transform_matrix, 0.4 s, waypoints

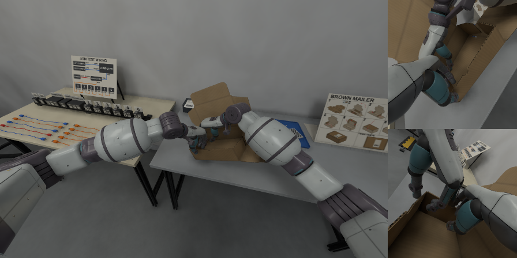R 767 77 91, 7 3 -100, 34 94 5, 39, tips 21 35 153, 31 107 157, 6 81 154. L 673 108 98, 0 -11 -99, -90 44 -5, 27, tips 21 -34 153, 30 -82 154, 6 -82 154. Base. Camera 203 21 654, 73 18 -66, 24 -97 0
right matrix: -0.938 0.339 0.073 0.767 0.342 0.939 0.030 0.077 -0.058 0.053 -0.997 0.091; gripper: 0.039; thumb: 0.021 0.035 0.153; index: 0.031 0.107 0.157; middle: 0.006 0.081 0.154
left matrix: -0.439 -0.899 -0.001 0.673 -0.893 0.436 -0.114 0.108 0.103 -0.049 -0.993 0.098; gripper: 0.027; thumb: 0.021 -0.034 0.153; index: 0.030 -0.082 0.154; middle: 0.006 -0.082 0.154
base: 0.000 0.000 0.000

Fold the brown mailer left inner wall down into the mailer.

right matrix: -0.937 0.344 0.068 0.768 0.343 0.939 -0.016 0.072 -0.069 0.008 -0.998 0.084; gripper: 0.013; index: 0.029 0.075 0.154; middle: 0.005 0.081 0.154
left matrix: -0.438 -0.899 -0.001 0.674 -0.893 0.436 -0.115 0.108 0.104 -0.049 -0.993 0.083; gripper: 0.028; thumb: 0.022 -0.034 0.153
base: 0.000 0.000 -0.001
